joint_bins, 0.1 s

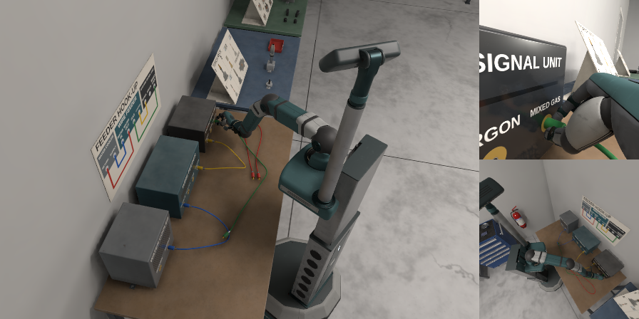R joints 14 93 64 -50 43, 775 -145 909, 72 24 -65, 59 -71 39, 2, tips 15 36 123, 15 61 125, 7 45 62. Torso joints 872. Base. Camera -340 1058 2438, 41 -52 -75, -76 -64 4

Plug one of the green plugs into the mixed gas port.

128 128 128 129 128 0 127 128 128 128 128 128 128 128 128 128 128 128 128
